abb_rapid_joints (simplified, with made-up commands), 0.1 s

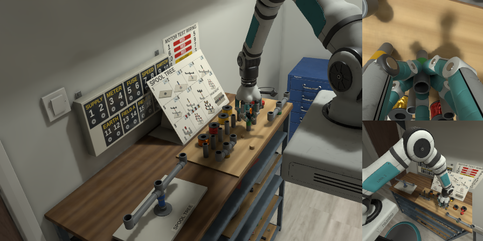R joints 40 51 99 0 30 -88, 470 -347 75, 0 0 -100, 67 74 0, 14, tips 0 -15 146, 13 -5 147, 8 12 146, -9 12 147, -16 -5 146. Torso joints 861. Base. Camera 12 757 767, 51 -70 -50, -84 -54 -10
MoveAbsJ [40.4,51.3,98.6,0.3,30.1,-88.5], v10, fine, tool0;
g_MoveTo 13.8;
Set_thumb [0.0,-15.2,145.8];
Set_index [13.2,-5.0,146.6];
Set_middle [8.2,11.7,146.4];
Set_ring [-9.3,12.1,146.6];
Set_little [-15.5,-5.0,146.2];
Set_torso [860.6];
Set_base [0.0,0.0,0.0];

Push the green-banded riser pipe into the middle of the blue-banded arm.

MoveAbsJ [40.4,50.8,98.8,0.3,30.4,-88.5], v20, fine, tool0;
g_MoveTo 0.0;
Set_thumb [0.0,2.1,135.1];
Set_index [-12.7,4.0,127.5];
Set_middle [-7.0,-10.4,128.1];
Set_ring [7.3,-9.1,128.3];
Set_little [10.4,3.2,128.6];
Set_base [0.0,0.1,0.0];
